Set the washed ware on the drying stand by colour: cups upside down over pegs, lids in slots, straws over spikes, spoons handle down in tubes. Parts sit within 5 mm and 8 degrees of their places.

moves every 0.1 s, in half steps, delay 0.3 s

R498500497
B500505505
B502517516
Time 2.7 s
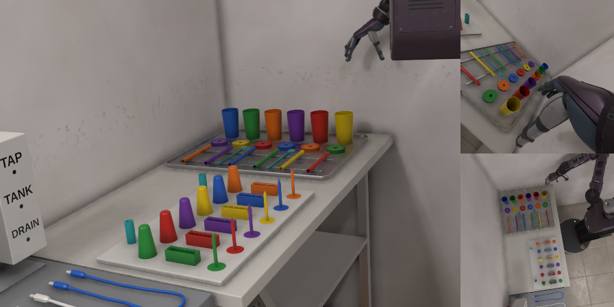C518 R593573698500600500408500538081t513490603i518589604m503590605r489590602l476588586e670503664

R495498496 B503532531
B503544543
B503553551
B503555552
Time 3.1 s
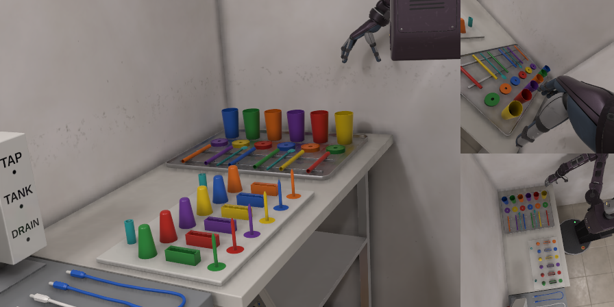C518 R588574694499600499406500535081t513490603i518589604m503590605r489590602l476588586e667503662

B503550548
B503541540
B502528528
B501513513
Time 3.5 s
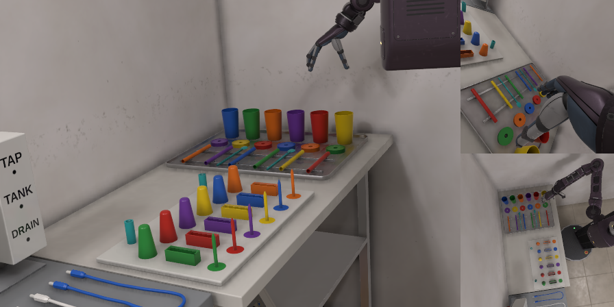C518 R556573663500600500402500519081t513490603i518589604m503590605r489590602l476588586e639503646

hold
hold
hold
hold
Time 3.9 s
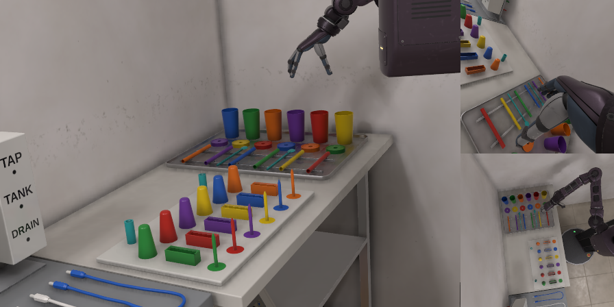C518 R548573653500600500401500514081t513490603i518589604m503590605r489590602l476588586e631503640

hold
hold
hold
hold
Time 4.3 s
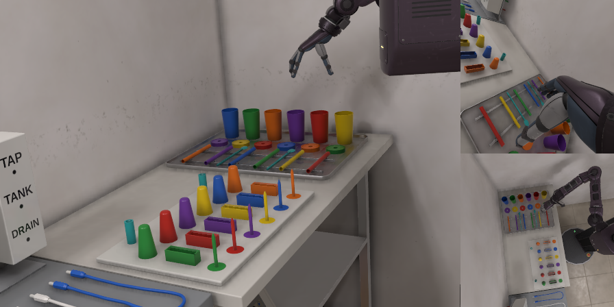C518 R548573654500600500401500514081t513490603i518589604m503590605r489590602l476588586e631503640

hold
hold
hold
Rr500499500
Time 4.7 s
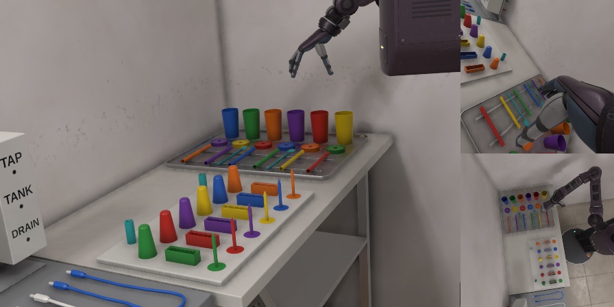C518 R548573654500600500401500514081t513490603i518589604m503590605r489590602l476588586e631503640

Ri501500500r500485501l500495502
Ri502500500m501500500r500459492l502472506
Rm502500500r502448467l506450491
Rr502464457l506453467
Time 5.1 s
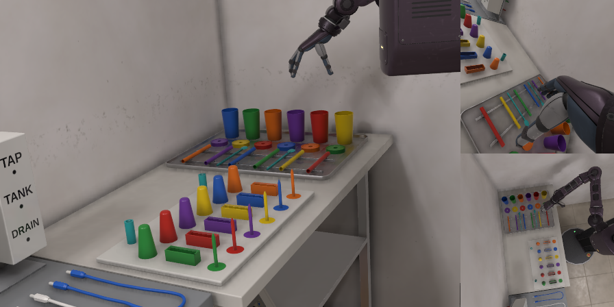C518 R548573654500600500401500514081t513490603i518589604m503590605r489586603l476586587e631503640

Rr502486467l502475462
Rl501495476
Rr500499494
Rr500500496l501501496
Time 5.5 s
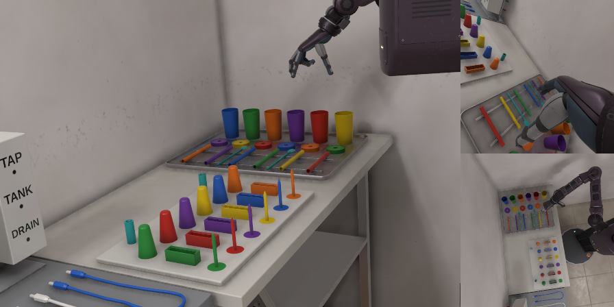C518 R548573654500600500401500514081t513490603i520589604m505590605r491534562l482531560e631503640

R498500501l500501497
R502500509503498498500
R504498519508494497500
R508498531511490494500e503506500
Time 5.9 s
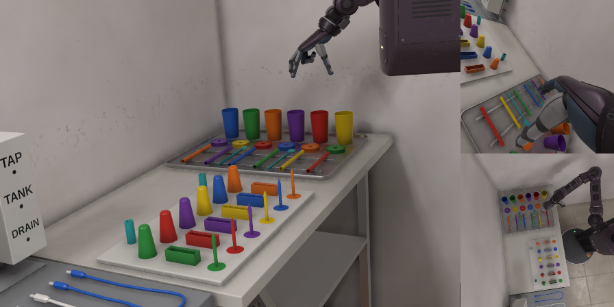C518 R548573654500600500401500514081t513489603i520589604m505590605r492534556l482533551e631503640

R512496543515486494500e501516502
R517492552517482492500e501516502
R520490557518476491500
R521486562520472493500
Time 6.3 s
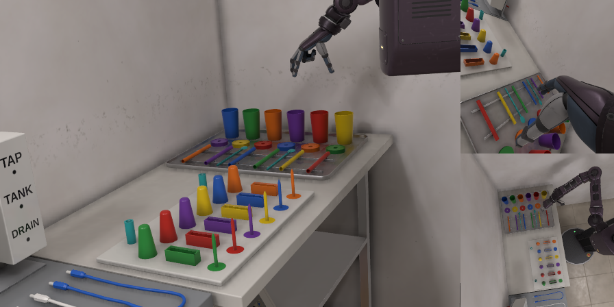C518 R550573659502600505400502509081t513489603i520589604m505590605r492534556l482533550e631504640

R522482563518468494500
R525478564518464497500
R525476561518462501500e500516503
R523472558522458506500e500516503
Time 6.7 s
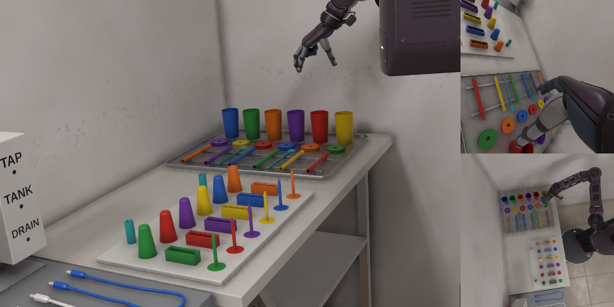C518 R555570674505598519401507490081t513489603i520589604m505590605r492534556l482533550e632507641

R521468555523456511500e500518503
R517464550522456516500e498520504
R515464544521458519500e498514501
R513462540524460522500e498512501
